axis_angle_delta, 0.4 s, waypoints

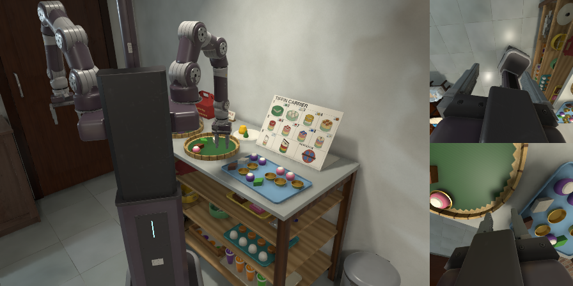R 228 -368 85, 0 0 -100, -38 -93 0, 42. L 313 364 269, -1 0 -100, 27 -96 0, 94. Base. Camera -1199 -86 790, 89 -15 -43, -18 -98 -3

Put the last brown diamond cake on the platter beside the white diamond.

right position: -8.9 -2.7 -1.0; rotation: 0.02 0.03 -1.00 8.5
left position: 0.0 0.0 0.0; rotation: 0.72 -0.69 -0.02 0.1
